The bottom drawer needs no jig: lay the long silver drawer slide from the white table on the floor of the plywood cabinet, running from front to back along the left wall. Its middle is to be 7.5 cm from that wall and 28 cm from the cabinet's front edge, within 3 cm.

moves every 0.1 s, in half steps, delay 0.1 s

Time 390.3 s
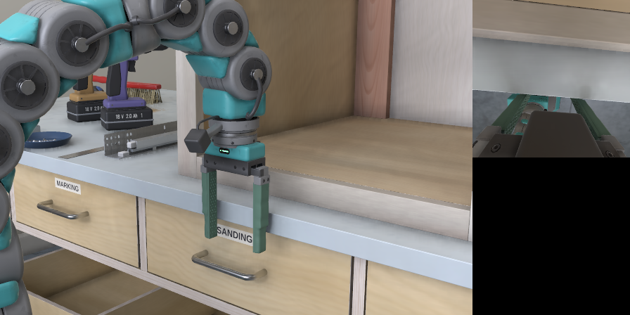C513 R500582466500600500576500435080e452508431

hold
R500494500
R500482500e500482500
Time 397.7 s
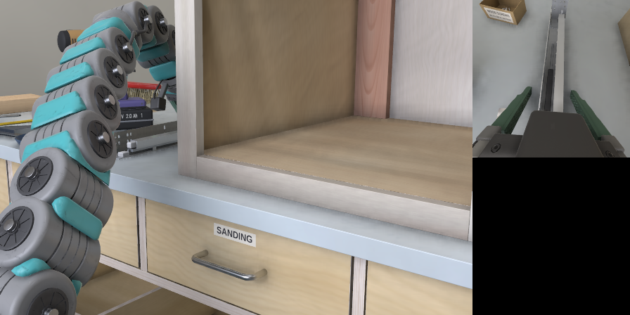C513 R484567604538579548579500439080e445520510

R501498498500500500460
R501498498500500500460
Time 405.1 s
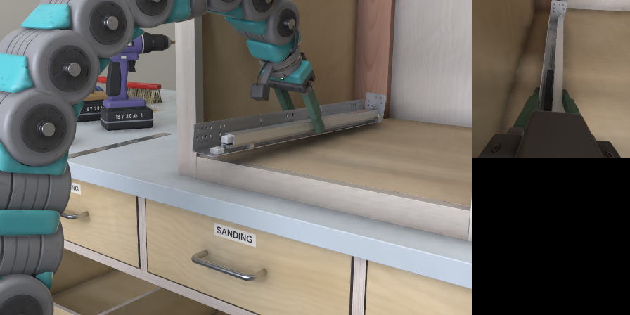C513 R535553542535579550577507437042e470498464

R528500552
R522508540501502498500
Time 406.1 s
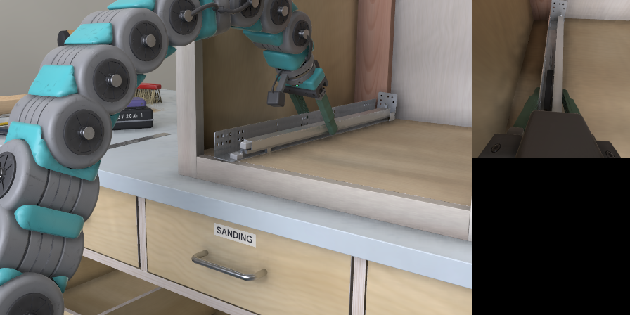C513 R541557554537578551576506435042e474503472

hold
hold
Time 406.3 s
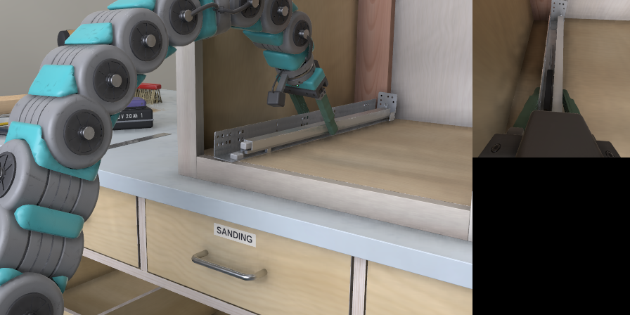C513 R541557554537578551576506435042e474503473

hold
hold
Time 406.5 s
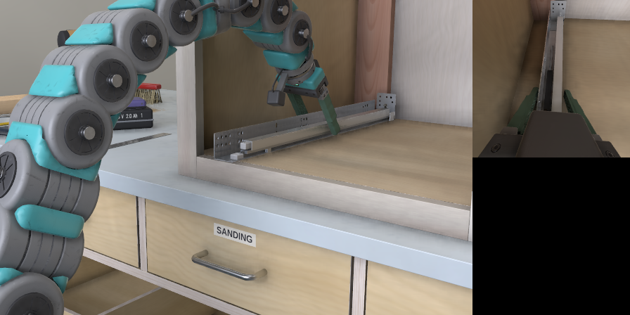C513 R541556554537578551576506435061e475503473

hold
hold
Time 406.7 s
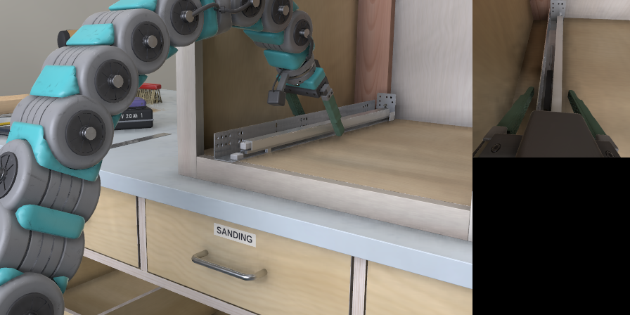C513 R541557554537578551576507435079e475503473

R498496496
R492484487503500499500
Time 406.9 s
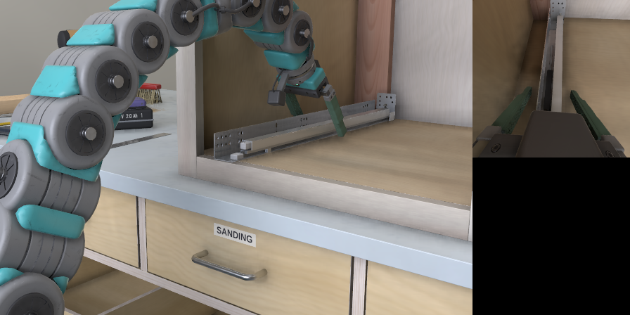C513 R541557554536578551576507435080e475503473

R484470477506500499500
R475460462511502498500
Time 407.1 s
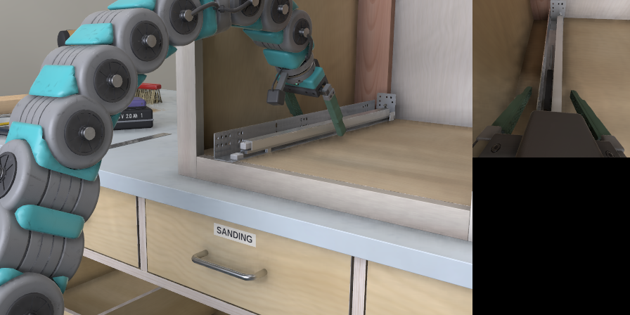C513 R540555553537577552576507435080e473501470

R468454446512502496500
R461458427513500494500
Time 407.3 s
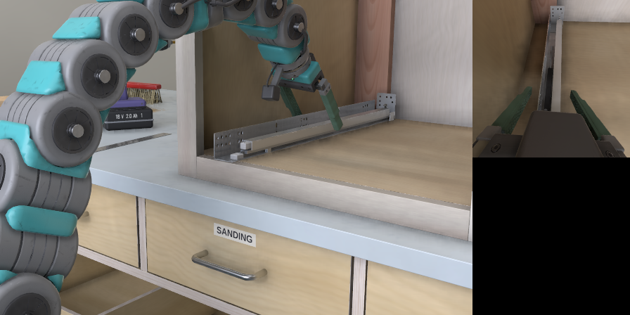C513 R537550548538574555575509435080e468498462

R458464413513500494500
R458474404509502497500
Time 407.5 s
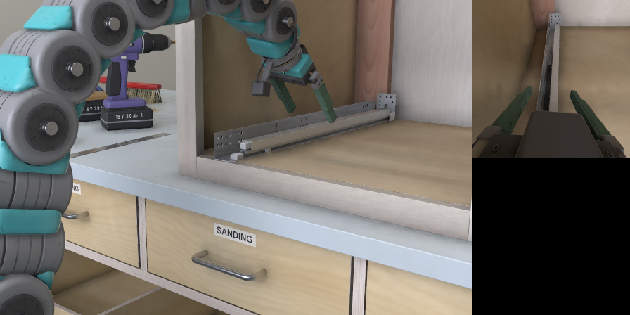C513 R533546540540570559576511436080e461495451

R460482400504502498500
R458488399498500499500
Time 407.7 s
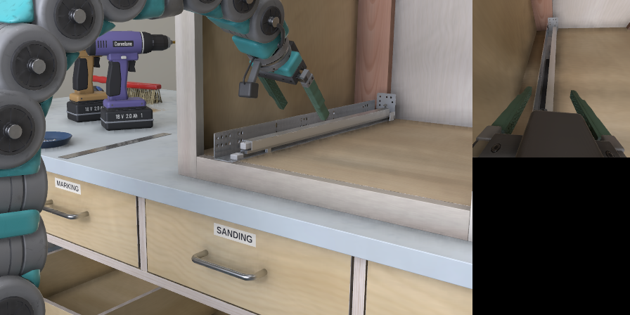C513 R528544529541568561575512435080e455493440

R455490397494500498500
R451494399491500499500
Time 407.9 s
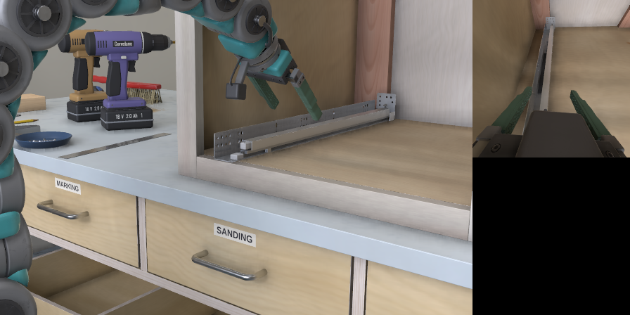C513 R525543521542567561576511436080e452492435

R451490402489500498500
R455494411487500499500
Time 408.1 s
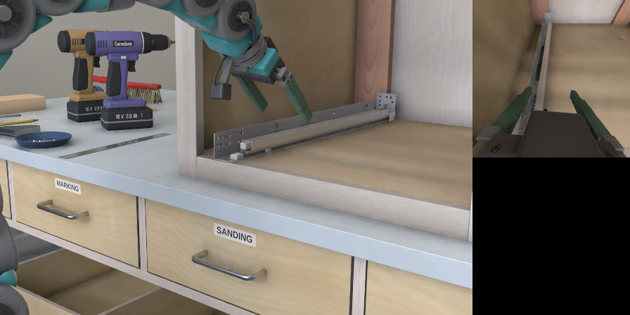C513 R518542508543568559576508435080e442491422

R458492421488500500500
R465494432489500502500
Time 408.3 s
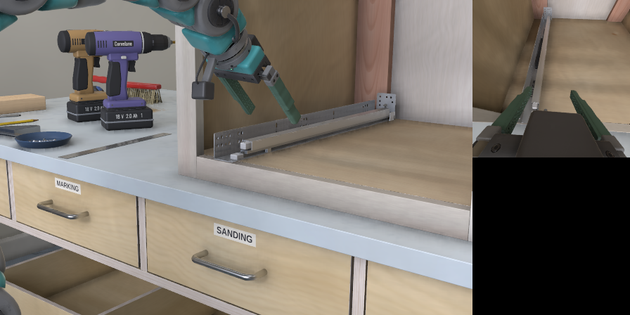C513 R513541499544570556576505435080e436491416

R470494440489500502500
R477496454490500501500e464498486
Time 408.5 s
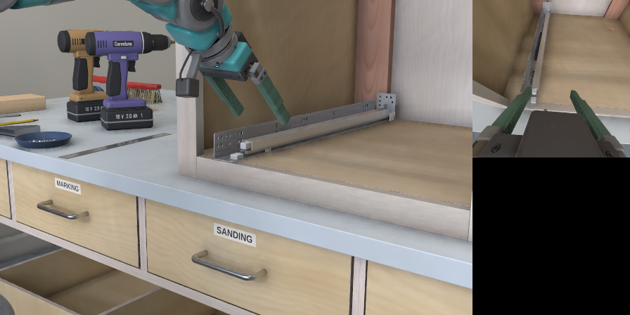C513 R508540491543572554576503435080e432491412

R482498465493500500500e469498492
R490500482e484500495
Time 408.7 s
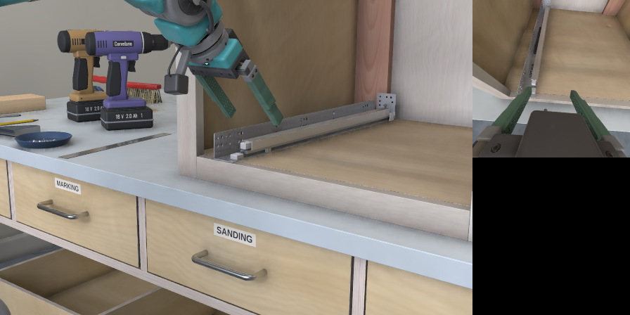C513 R506540487544573552576501435080e428491411

R499500494e498500499
R503500499e503498502
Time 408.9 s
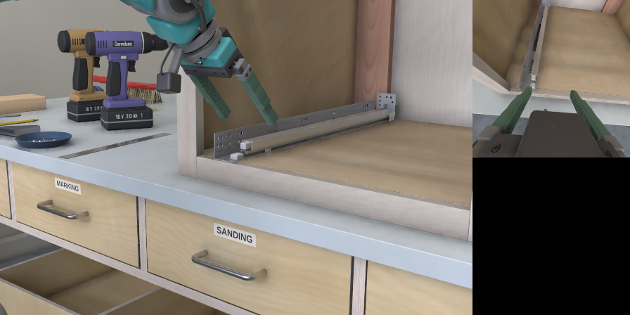C513 R505540485544574551576500435080e428491411

Re502498501
hold
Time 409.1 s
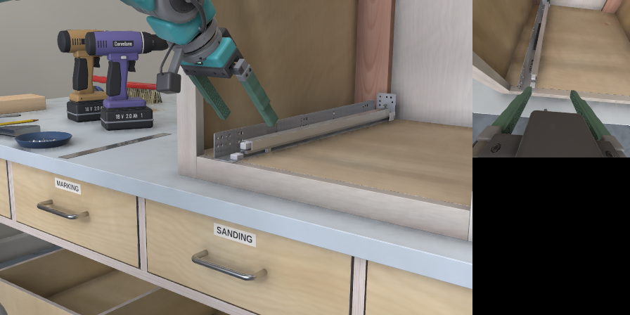C513 R505540485543574551576500435080e428491411

hold
R502500501
R503502502
hold
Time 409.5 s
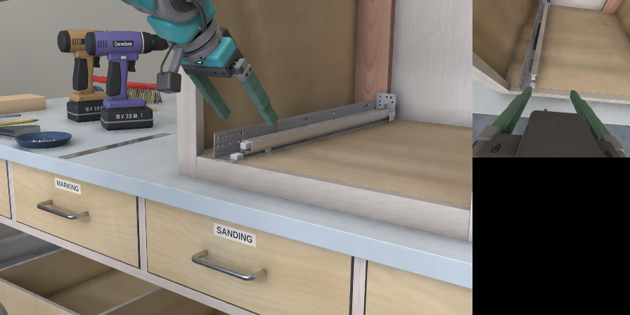C513 R505540486543574551576500435080e428491411

hold
hold
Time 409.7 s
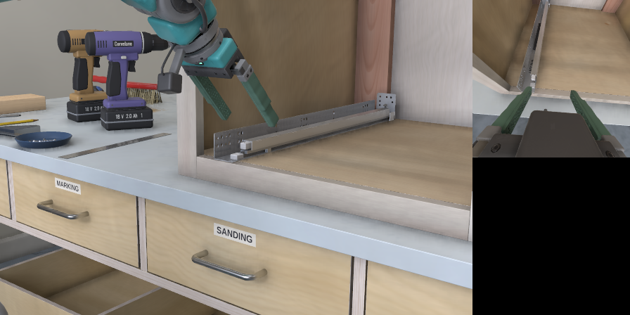C513 R505540486543574551576500435080e428491411

hold
hold
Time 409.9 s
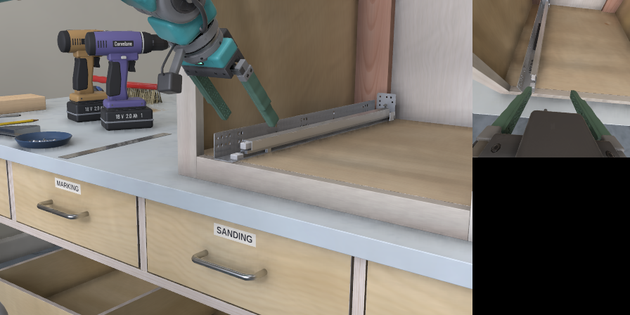C513 R505540486543574551576500435080e428491411

hold
hold
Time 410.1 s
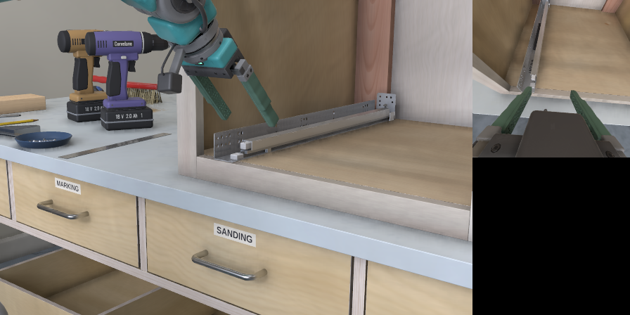C513 R505540486543574551576500435080e428491411

hold
hold
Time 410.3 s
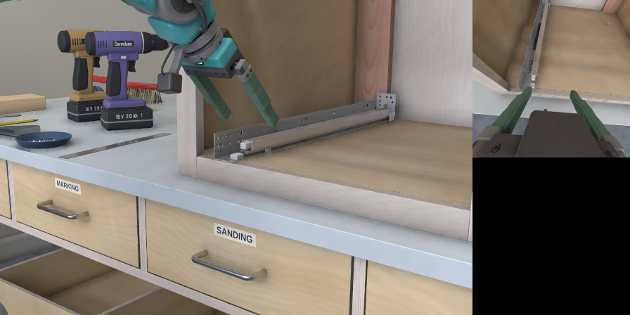C513 R505540486543574551576500435080e428491411

done
